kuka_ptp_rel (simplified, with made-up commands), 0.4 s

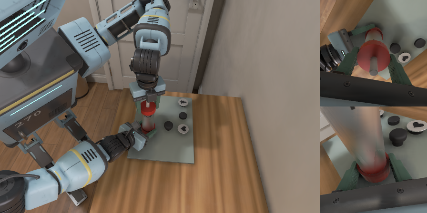R joints 123 -3 -117 91 -68 -2 -18, 412 255 30, -3 90 -43, 100 3 0, 58. L joints -12 127 54 122 -63 81 30, 412 256 162, 1 -1 -100, 47 88 0, 58. Torso joints 378. Base. Camera 727 -85 733, -38 51 -77, 77 64 4

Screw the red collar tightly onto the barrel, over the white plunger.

R: PTP_REL {A1 0.14, A2 0.03, A3 0.04, A4 0.05, A5 0.01, A6 0.03, A7 0.06}
R: GRIP(45.0)
L: PTP_REL {A1 -4.04, A2 -1.61, A3 5.33, A4 0.23, A5 -1.89, A6 2.84, A7 -45.77}
L: GRIP(54.1)
